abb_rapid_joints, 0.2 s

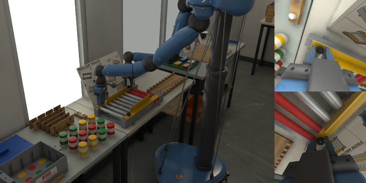R joints -14 6 95 0 -101 -89, 461 -122 82, 0 0 -100, 97 23 0, 32. L joints -10 38 45 0 -83 -12, 636 115 82, 0 0 -100, -37 -93 0, 32. Torso joints 777. Base. Camera 454 1848 1081, -3 -88 -47, -100 2 2
T_ROB_R: MoveAbsJ [-13.9,5.7,94.8,-0.2,-100.5,-89.1], vmax, fine, tool0;
T_ROB_R: g_MoveTo 32.2;
T_ROB_L: MoveAbsJ [-10.3,38.3,44.9,-0.1,-83.0,-11.6], vmax, fine, tool0;
T_ROB_L: g_MoveTo 31.7;
Set_torso [777.2];
Set_base [0.0,0.0,0.0];

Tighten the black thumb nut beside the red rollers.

T_ROB_R: MoveAbsJ [-13.9,5.7,94.9,-0.2,-100.5,-117.6], vmax, fine, tool0;
T_ROB_L: MoveAbsJ [-10.4,38.3,45.0,-0.2,-83.2,17.5], vmax, fine, tool0;
Set_base [0.1,0.1,0.0];
